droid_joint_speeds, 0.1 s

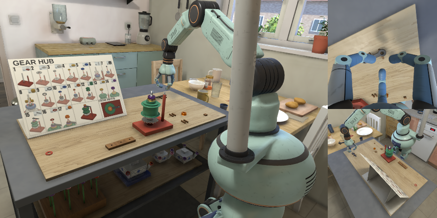R joints 21 48 69 4 55 125, 570 -225 65, 1 0 -100, -85 -52 -1, 33, tips 0 -25 133, 22 12 132, -22 12 132. Torso joints 264. Base. Camera -295 715 466, 62 -68 -39, -71 -70 8

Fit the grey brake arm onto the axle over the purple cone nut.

[0.00, 0.00, 0.00, 0.00, 0.00, 0.00, 0.76, 0.000, 0.000, 0.000, 0.000, 0.000, 0.000, 0.000, 0.000, 0.000, 0.000, 0.000, 0.000, 0.00]
